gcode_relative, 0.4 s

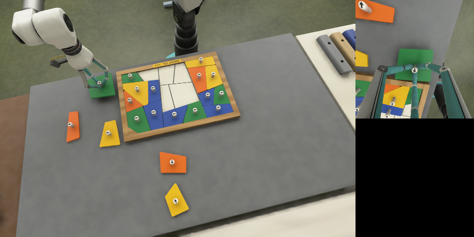R 184 -596 43, 0 0 -100, -72 69 0, 10, tips 0 -12 199, 10 6 198, -9 5 199. Base. Camera 743 -565 700, -33 20 -92, 58 81 -4

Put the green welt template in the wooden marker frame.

G91 G1 X-0.5 Y-0.1 Z7.8 A0.0 B0.0 C0.0 S0.0
M100 (index) -0.6 -1.0 -0.2
